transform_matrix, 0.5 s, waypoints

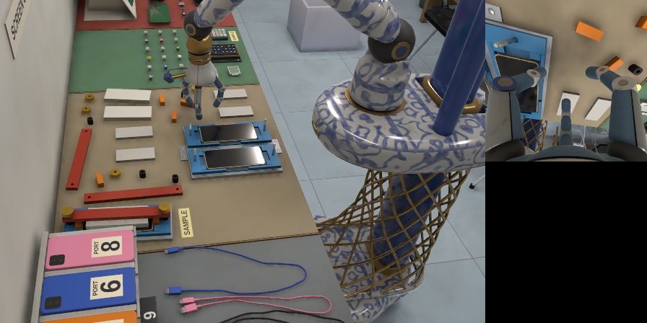R 504 -146 52, -5 1 -100, -29 -96 1, 70, tips 0 -43 147, 37 21 147, -37 21 147. Base. Camera 670 1032 892, -19 -73 -66, -98 19 7
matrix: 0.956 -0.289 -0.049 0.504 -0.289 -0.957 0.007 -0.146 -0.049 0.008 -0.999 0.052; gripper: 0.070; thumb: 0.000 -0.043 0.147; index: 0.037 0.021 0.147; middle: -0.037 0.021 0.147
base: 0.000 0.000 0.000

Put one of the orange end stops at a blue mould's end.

matrix: 0.871 -0.485 -0.074 0.582 -0.486 -0.874 0.001 -0.239 -0.065 0.036 -0.997 0.050; gripper: 0.040; thumb: 0.000 -0.027 0.144; index: 0.019 0.011 0.143; middle: -0.019 0.011 0.143
